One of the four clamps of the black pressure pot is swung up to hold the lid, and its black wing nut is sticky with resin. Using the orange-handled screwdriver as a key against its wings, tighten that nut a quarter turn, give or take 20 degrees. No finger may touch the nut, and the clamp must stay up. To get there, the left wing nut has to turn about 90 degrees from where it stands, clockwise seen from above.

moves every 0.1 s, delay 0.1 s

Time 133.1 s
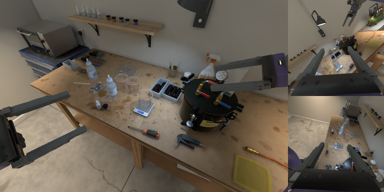C546 R559561325427551545545487588080e526561239 L468559292578510561553540425080e502571196

hold
R499505501500499500500
R498512504500498500500
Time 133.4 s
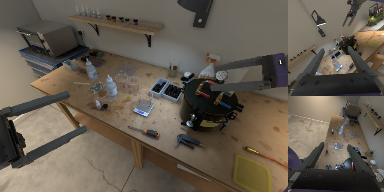C546 R559562325427551545545487588080e526561239 L468559292578510561553540425080e502571196

R495523507499497500500
R492534510498496500497
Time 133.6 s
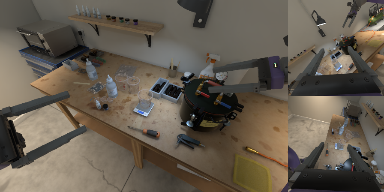C546 R558567326425551543543487590080e526561238 L468559292578510561553540425080e502571196

R487544511498495500500
R483551511498494500500
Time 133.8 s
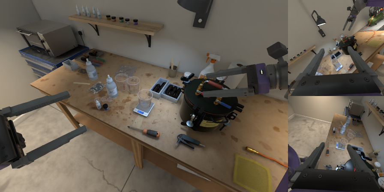C546 R555576329424551539539489591077e527561236 L468559292578510561553540425080e502571196

R480555510497494500500
R478557508497495499496
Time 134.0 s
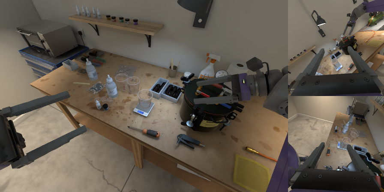C546 R551588331422552534535491593077e528560235 L468559292578510561553540426080e502571196

R476556505498496499500
R475555502498496499500
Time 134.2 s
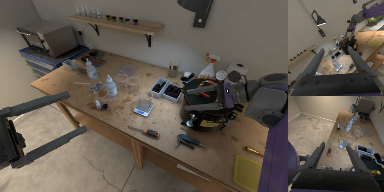C546 R545600333421553531532492594073e529560233 L468559292578510561553540426080e502571196

R474555499497497498500
R474556497497498498495
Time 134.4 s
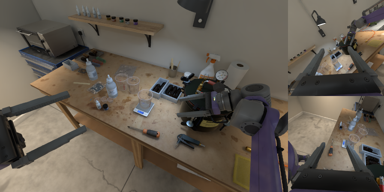C546 R541609333420553528530493595073e530560233 L468559292578510561553540426080e502571196

R474556496497500498500
R475556496497502498495
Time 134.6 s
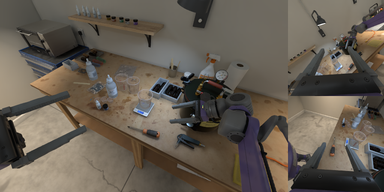C546 R534625332421555526529496596068e532560231 L468559292578510561553540426080e502571196

R478556497497504497500
R482557500497506497497
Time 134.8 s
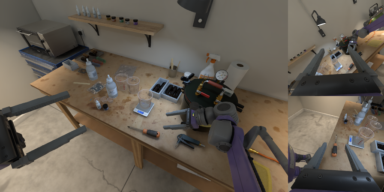C546 R529637331423557527531497595063e534560232 L468559292578510561553540426080e502571196

R487553504497508497500
R491546507497509497500
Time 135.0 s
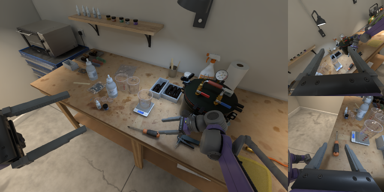C546 R526646332424559529535499594060e536559233 L468559292578510561553540426080e502571196

R494536507498507497500
R497525505499505498500
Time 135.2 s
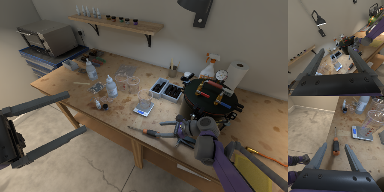C546 R524657334428561533542500591060e540558241 L468559292578510561553540426080e502571196

R499513503499503499500
R499505501499501500497
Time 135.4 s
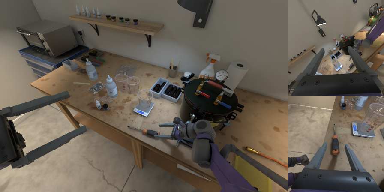C546 R524660334429561535544500590060e541558242 L468559292578510561553540426080e502571196

R500501500500500500497
R500500500500500500497
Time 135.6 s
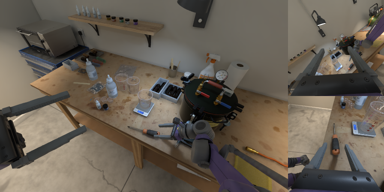C546 R524661334429561535544500590057e541558244 L468559292578510561553540426080e502571196

hold
hold
hold
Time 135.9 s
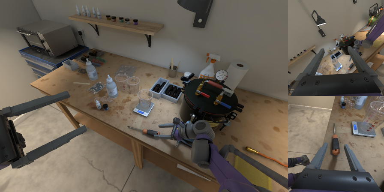C546 R524661334429561534544500590057e541558244 L468559292578510561553540425080e502571196

R496507501
R491515504500501500500
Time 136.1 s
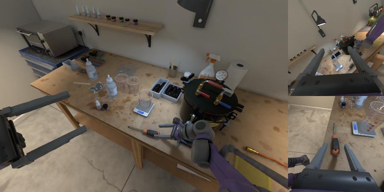C546 R524661334429561535544500590057e541558244 L468559292578510561553540425080e502571196

R487522507
R485526507500501499495
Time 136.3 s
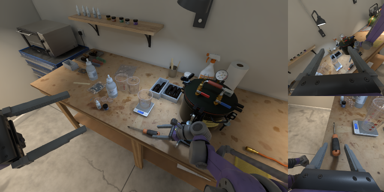C546 R520666336429561535545500589057e544559251 L468559292578510561553540426080e502571196

R486522506
R490515505
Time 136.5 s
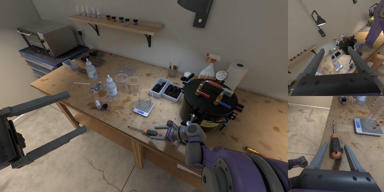C546 R517671337430562536545500589052e545559258 L468559292578510561553540426080e502571195

R495507502500500500500
hold
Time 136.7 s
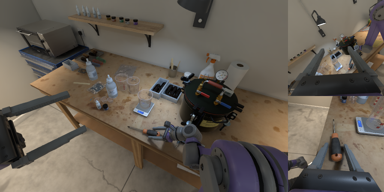C546 R516673338430562536545500589052e546560261 L468559292578510561553540426080e502571196

R500500500
R500500500500500500460
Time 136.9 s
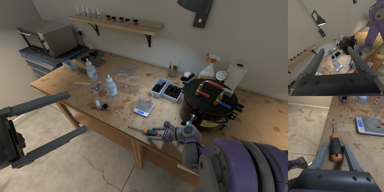C546 R516673338430562536545500589052e545560261 L468559292578510561553540426080e502571196

R500500500500500500460
R500500500500500500462
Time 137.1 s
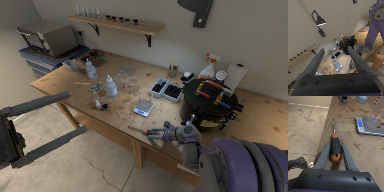C546 R516673338430562536545500589034e546560261 L468559292578510561553540425080e502571196

hold
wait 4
R500492501
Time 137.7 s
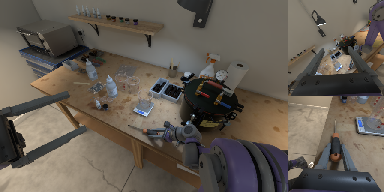C546 R516673338430562536545500589033e546560261 L468559292578510561553540425080e502571196

R501482502501500500500
R501470505504497498500
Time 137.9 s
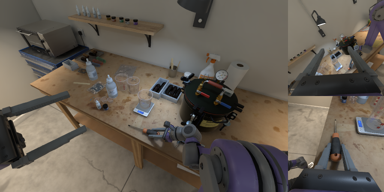C546 R516671338430562536545500589033e544559256 L468559292578510561553540425080e502571195

R501461508508495496500
R502453512514492493500
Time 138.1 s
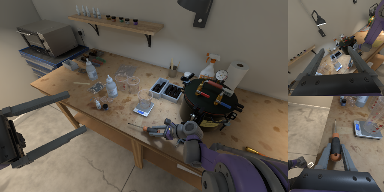C546 R516666339430562536544497590033e544559251 L468559292578510561553540425080e502571196

R504449516520491491500
R505450518523490489500
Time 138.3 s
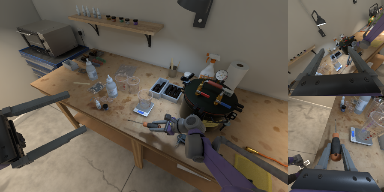C546 R517653343432563538536483592033e541559235 L468559292578510561553540425080e502571196

R506454518524491487500
R507456518524493485500
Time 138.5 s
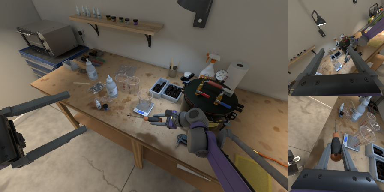C546 R518643346435562544527464589033e539560228 L468559292578510561553540425080e502571196

R508456518523494483500
R509455519521494482500
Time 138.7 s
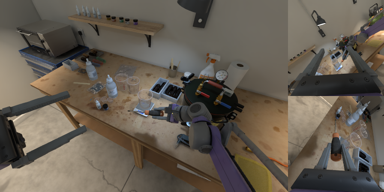C546 R520636349439561550519451585033e539561224 L468559292578510561553540425080e502571196

R510455520520494481500
R512456520520494480500
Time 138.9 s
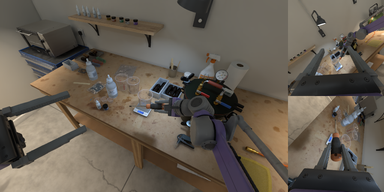C546 R522623354447561558504433574033e539562218 L468559292578510561553540425080e502571196

R513456520519495479500
R514457520517495477500
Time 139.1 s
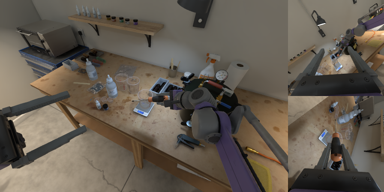C546 R525614358454561565490424564033e539563215 L468559292578510561553540425080e502571196

R515458520515495476500
R517459519514495476500
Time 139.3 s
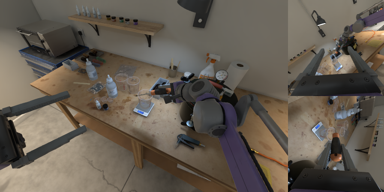C546 R528605363462560570473420554033e540563216 L468559292578510561553540425080e502571196

R519461519512495475500
R520463518511495474500
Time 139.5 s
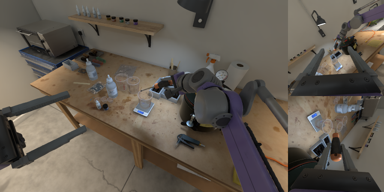C546 R532596366471560575456422545033e541562217 L468559292578510561553540425080e502571196

R521465517509495474500
R523468516507495473500
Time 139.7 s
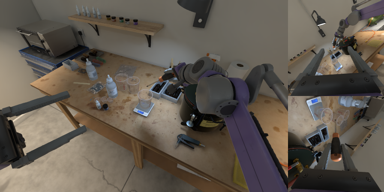C546 R535590369477560577444427540033e541562219 L468559292578510561553540425080e502571196

R526471515506495473500
R529474514505496472500
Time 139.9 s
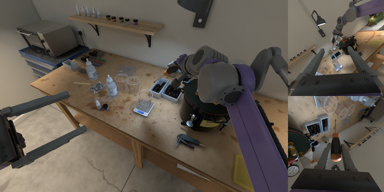C546 R542581374489559580425442532033e542560223 L468559292578510561553540425080e502571196

R534476514503497472500
R543480513501497474500
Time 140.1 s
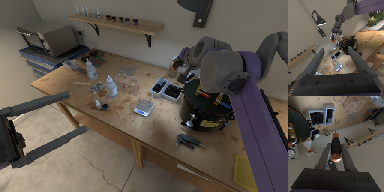C546 R546577376496559581416454529033e542560225 L468559292578510561553540425080e502571196

R550485511500497477500
R550494507499498485500
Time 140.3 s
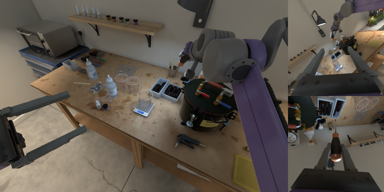C546 R555572379506558581408471527033e541559229 L468559292578510561553540426080e502571196

R544502503499500493500
R532506501500501497500
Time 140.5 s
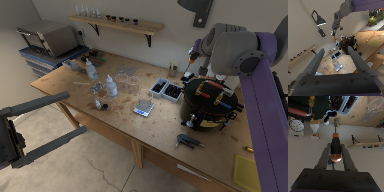C546 R568571380512558581404484525033e539559233 L467559292578510561553540425080e502571196

R520505500
R509503500
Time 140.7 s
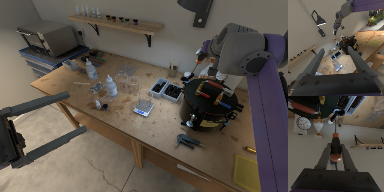C546 R574572380513557581404486526033e538559234 L467559292578510561553540425080e502571196

hold
R500500500
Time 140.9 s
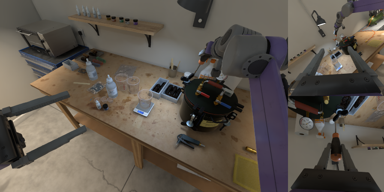C546 R576573380513557581404486526033e538559234 L468559292578510561553540425080e502571196

hold
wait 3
R500500507
